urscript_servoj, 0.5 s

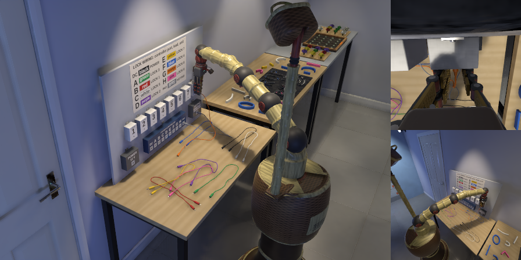R joints 10 60 3 32 2 82 -26, 869 -135 277, 6 2 -100, 28 -96 0, 24. Torso joints 239. Base. Camera -832 1452 1453, 62 -57 -54, -67 -74 1
servoj([0.1693, 1.0434, 0.0456, 0.5576, 0.0282, 1.4302, -0.4549])
rq_move(209)
set_torso([0.239])
set_base([0.000, 0.000, 0.0000])

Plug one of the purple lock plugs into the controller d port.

servoj([0.1891, 0.7225, 0.1916, 0.8715, 0.0364, 1.2875, -0.5408])
rq_move(207)
set_base([0.000, 0.000, 0.0001])
